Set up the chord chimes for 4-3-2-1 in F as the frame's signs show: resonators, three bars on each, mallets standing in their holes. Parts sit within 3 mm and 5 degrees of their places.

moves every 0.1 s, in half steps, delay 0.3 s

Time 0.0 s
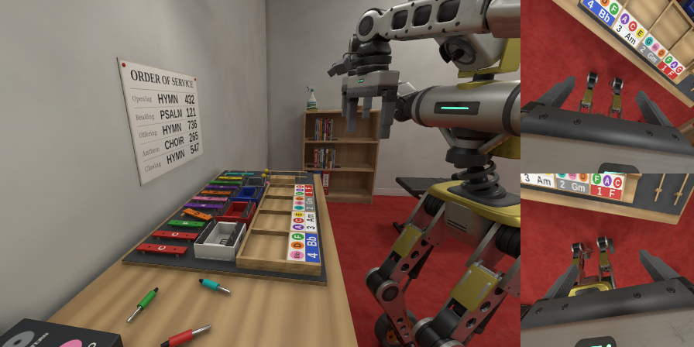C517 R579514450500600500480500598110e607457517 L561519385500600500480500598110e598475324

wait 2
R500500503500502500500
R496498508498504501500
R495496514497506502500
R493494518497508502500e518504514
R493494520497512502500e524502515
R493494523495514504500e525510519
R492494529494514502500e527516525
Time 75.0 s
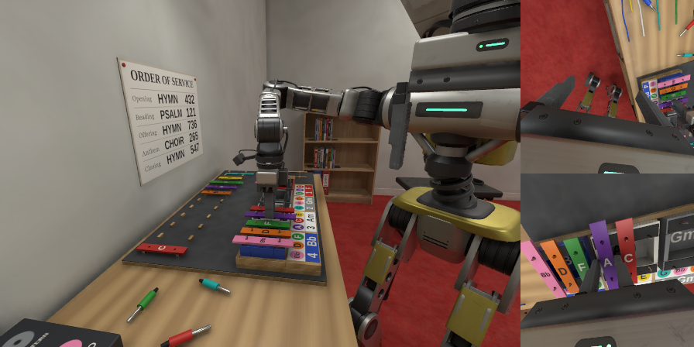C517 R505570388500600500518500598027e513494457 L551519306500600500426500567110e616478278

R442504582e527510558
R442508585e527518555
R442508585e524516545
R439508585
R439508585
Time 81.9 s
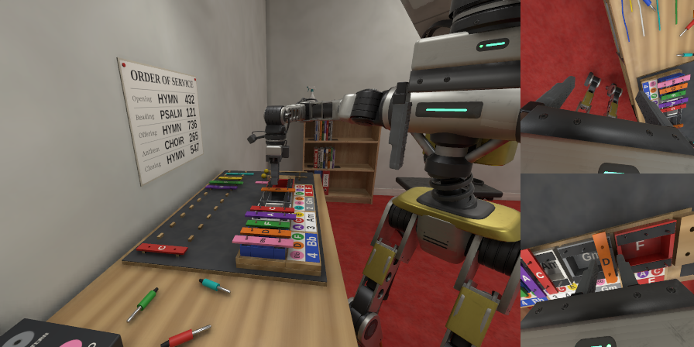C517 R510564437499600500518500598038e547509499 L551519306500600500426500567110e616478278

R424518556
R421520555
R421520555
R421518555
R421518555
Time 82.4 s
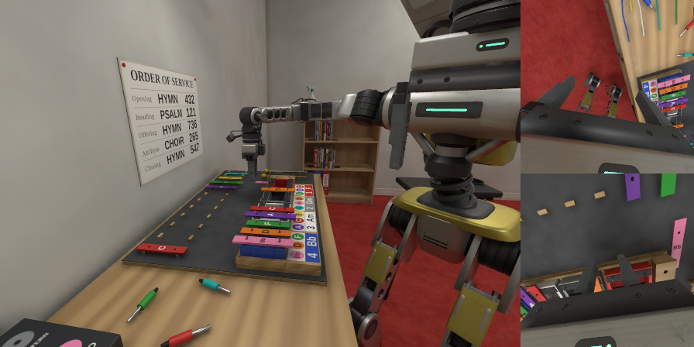C517 R490566452500600500519500598038e546510499 L551519306500600500426500567110e616478278

R423520554
R426520552
R431520548
R445520537
R463518524
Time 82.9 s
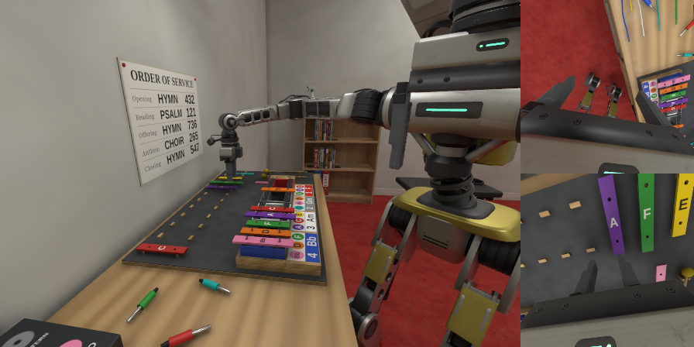C517 R469571467500600500519500598038e537506493 L551519306500600500426500567110e616478278

R481512512
hold
hold
hold
R499516498500498500500
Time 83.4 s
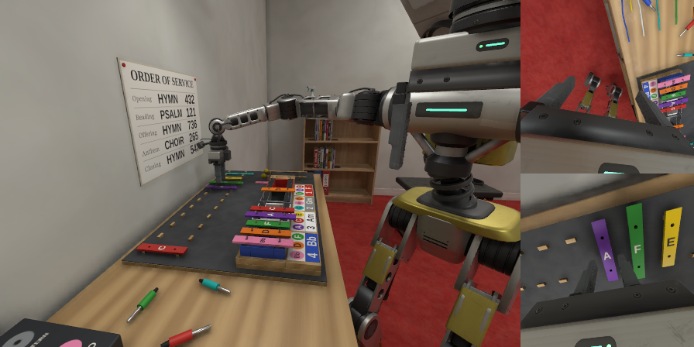C517 R458575475500600500518500598038e528505485 L551519306500600500426500567110e616478278

R497532500
R498536501
R501528502502500499500
R502516499
hold
hold
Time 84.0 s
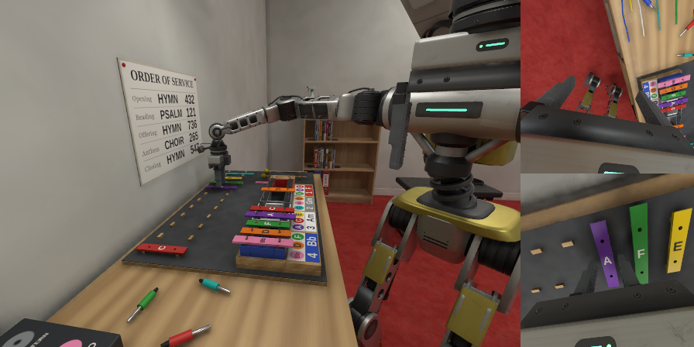C517 R458580475500600500518500598038e527506483 L551519306500600500426500567110e616478278

R501498502500500500462
hold
R500500500
hold
hold
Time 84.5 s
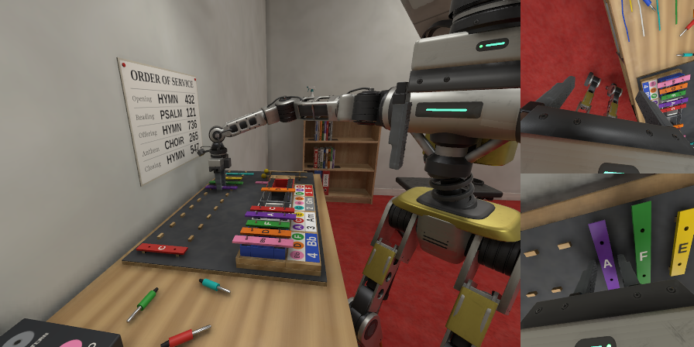C517 R458582475500600501517499598038e527506483 L551519306500600500426500567110e616478278

hold
R500492500
R502482499498500501500
R509464495
R524448492
R548448483
R573458477
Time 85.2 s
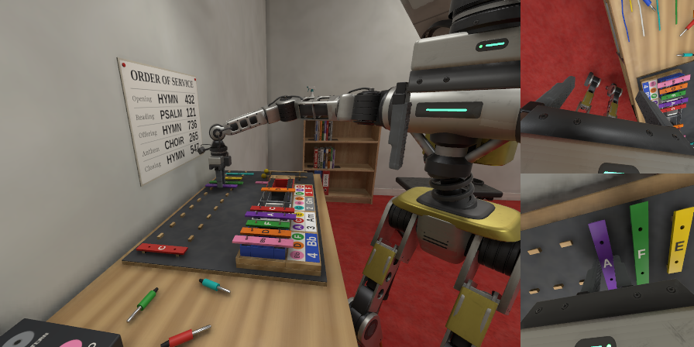C517 R459580474500600500517500598023e527506484 L551519306500600500426500567110e616478278

R589470472
R597480468e570528545
R600484466e564534537
R602486465e562534531
R603486466e559530525
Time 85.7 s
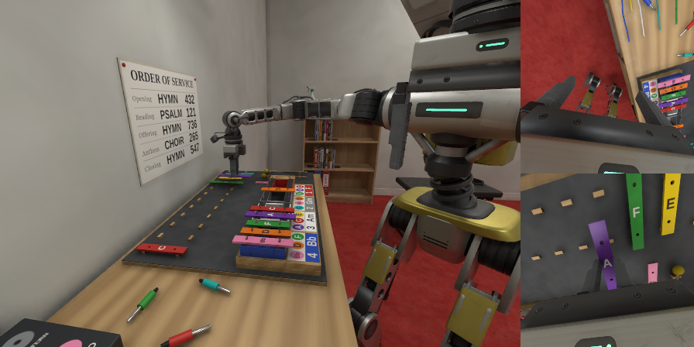C517 R476568469499600500517500598023e541507496 L551519306500600500426500567110e616478278

R603486466e560528522
R598488467
R592496469
R571510478
R546518485
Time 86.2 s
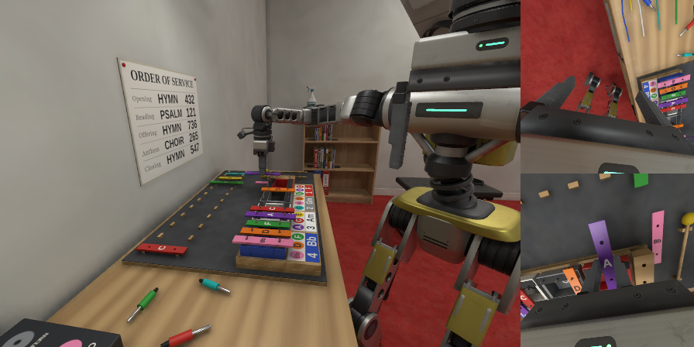C517 R504564459499600500517500598023e559516504 L551519306500600500426500567110e616478278

R522514493
R506506498499500498500
hold
hold
R502508499
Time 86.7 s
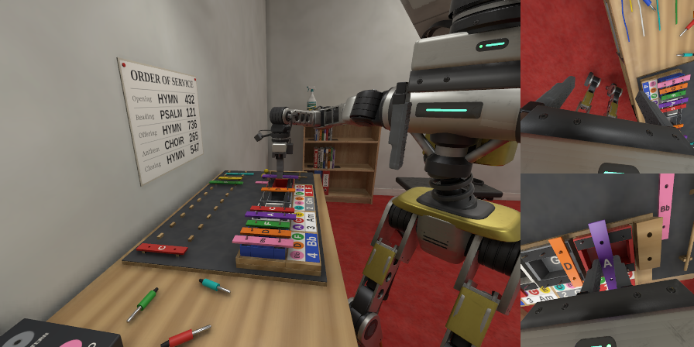C517 R517566455500600500518500598023e568518506 L551519306500600500426500567110e616478278

R502516499e503506500
R503518500
R500516500
R500514500
R500512500500500500510
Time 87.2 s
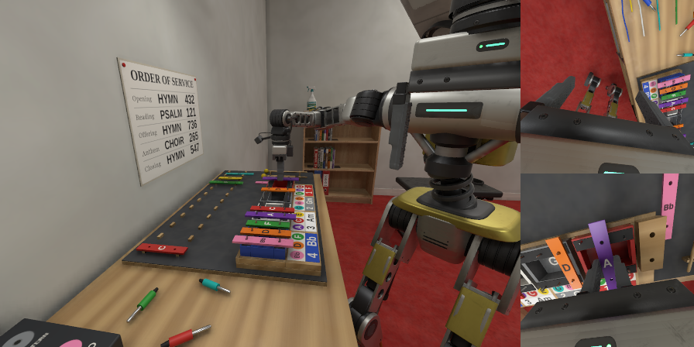C517 R518568455500600500518500598023e568519506 L551519306500600500426500567110e616478278

R500508500500500500504
hold
hold
hold
hold
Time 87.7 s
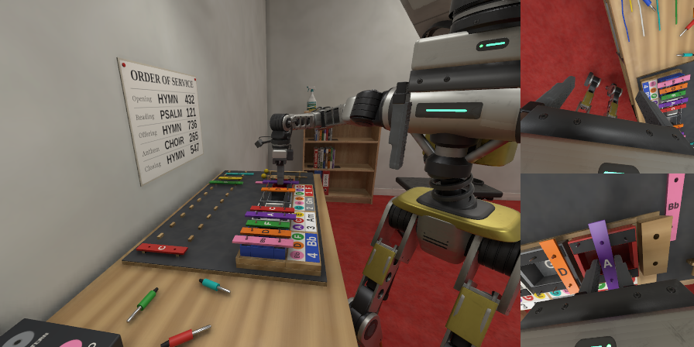C517 R518572454500600500518500598027e568519506 L551519306500600500426500567110e616478278

R500492500
R498480504
R493468520499500496500
R484464542500500493511e508510501
R475476569498500491500e511500501
R467492588499500488500e509482505
R464502598499500486500
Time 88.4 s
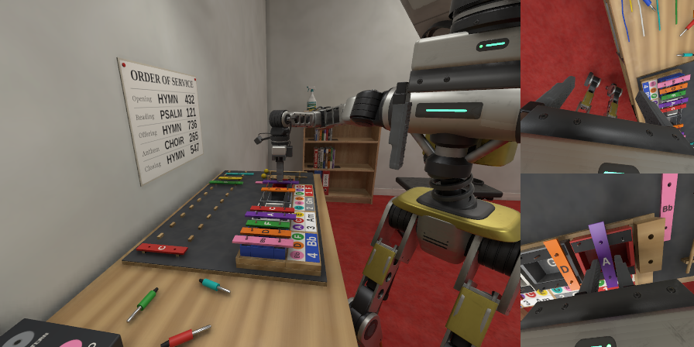C517 R517567456501600500518500598027e568519506 L551519306500600500426500567110e616478278

R464510598497500487500e491472502
R467528588499500488500
R472544572501500492500
R483552546501500494500
R491550522
